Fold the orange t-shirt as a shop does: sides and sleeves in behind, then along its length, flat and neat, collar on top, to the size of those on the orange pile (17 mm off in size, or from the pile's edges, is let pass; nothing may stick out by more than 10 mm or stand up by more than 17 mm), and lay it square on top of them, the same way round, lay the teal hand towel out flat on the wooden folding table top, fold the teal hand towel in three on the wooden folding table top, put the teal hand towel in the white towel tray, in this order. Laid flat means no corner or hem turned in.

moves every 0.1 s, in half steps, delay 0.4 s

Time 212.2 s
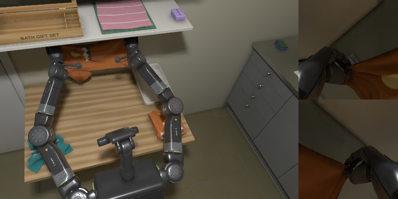C550 R477713538474553581484415550000t516547621i522560626m505558625r487553622l472555609e547745440 L389713509474553581516585450000t516455622i520440625m504441625r487447622l473444609e394745389

R507528478493500497500 L507530476495500497500
R509528474493500497500 L509528474493500497500
R510526471494500499500 L510524471493500497500
R510522469494500499500 L512520469494500499500
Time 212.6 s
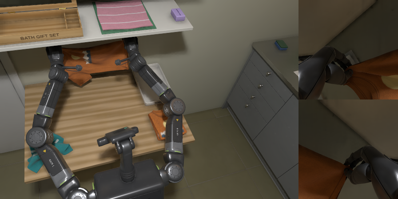C550 R478718536474554580483416552000t516547621i522560626m505558625r487553622l472555609e551747441 L390718508474555580517584448000t516455622i520440625m504441625r487447622l473444609e391747387

R512516469493500497500 L512518469493500497500e481504480
R509514467493500497500 L510514469493500497500
R510510471 L509510474
L506502482
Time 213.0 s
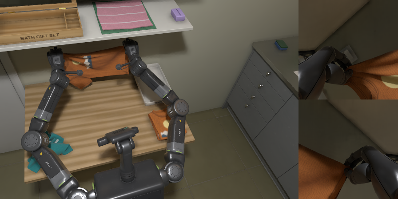C550 R479724532475558578482418555000t516547621i522560626m505558625r487553622l472555609e556749441 L391724503475558578518581445000t516455622i520440625m504441625r487447622l473444609e386750384

R503500493498500498500 L502500491498500500500
hold
hold
hold
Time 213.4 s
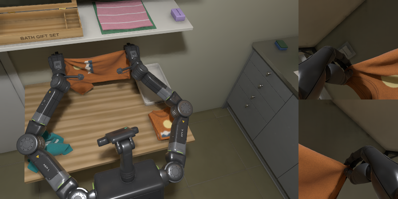C550 R481727526475561576481421558000t516547621i522560626m505558625r487553622l472555609e561750441 L393727498476561575519579442000t516455622i520441625m504441625r487447622l473444609e382751380

hold
B496500500
B485500500
B469500500
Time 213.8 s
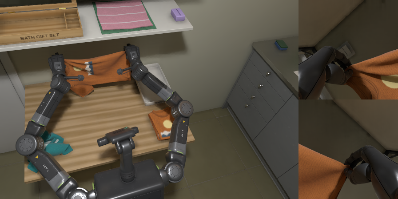C550 R481728525476562575481421559000t516547621i522560626m505558625r487553622l472555609e561750441 L393728497476562575519579441000t516455622i520441625m504441625r487447622l473444609e382751380

B457500500
B456500500
B466500500
B482500500
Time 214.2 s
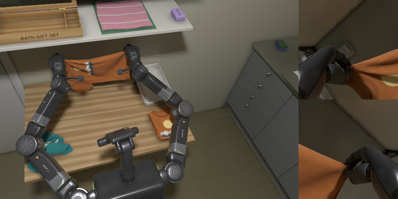C550 R481728525476562575481422559000t516547621i522560626m505558625r487553622l472555609e562750439 L394729496476562574519578441000t516455622i520441625m504441625r487447622l473444609e382751378

hold
hold
hold
hold
